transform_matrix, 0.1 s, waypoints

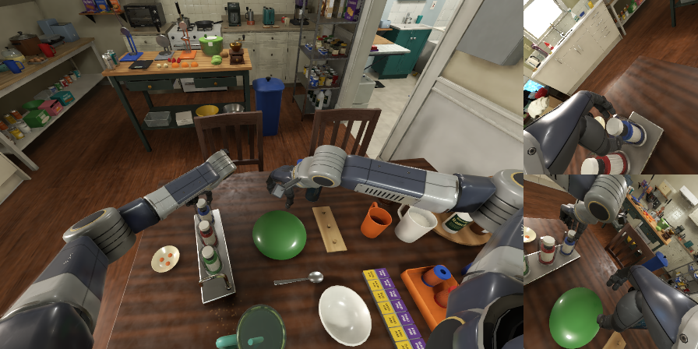R 498 -89 289, 0 0 -100, 86 50 0, 56, tips 16 11 125, 24 83 126, 6 82 126, -10 40 66, -22 39 59. L 581 187 182, 1 0 -100, -23 -97 0, 44, tips 15 -17 124, 24 -76 126, 6 -76 125, -10 -40 66, -22 -39 60. Base. Camera 116 -6 778, 70 -5 -71, -7 -100 0
right matrix: -0.504 0.864 0.003 0.498 0.864 0.504 0.002 -0.089 0.000 0.003 -1.000 0.289; gripper: 0.056; thumb: 0.016 0.011 0.125; index: 0.024 0.083 0.126; middle: 0.006 0.082 0.126; ring: -0.010 0.040 0.066; little: -0.022 0.039 0.059
left matrix: 0.973 -0.232 0.005 0.581 -0.232 -0.973 0.000 0.187 0.005 -0.001 -1.000 0.182; gripper: 0.044; thumb: 0.015 -0.017 0.124; index: 0.024 -0.076 0.126; middle: 0.006 -0.076 0.125; ring: -0.010 -0.040 0.066; little: -0.022 -0.039 0.060
base: 0.000 0.000 0.000

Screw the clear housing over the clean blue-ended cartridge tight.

right matrix: -0.504 0.863 0.004 0.498 0.863 0.504 0.000 -0.088 -0.001 0.003 -1.000 0.289; middle: 0.006 0.084 0.126; little: -0.022 0.039 0.060
left matrix: 0.943 0.333 -0.001 0.580 0.333 -0.943 -0.002 0.187 -0.001 0.002 -1.000 0.182; middle: 0.006 -0.077 0.125; little: -0.021 -0.039 0.060
base: -0.001 0.000 0.000
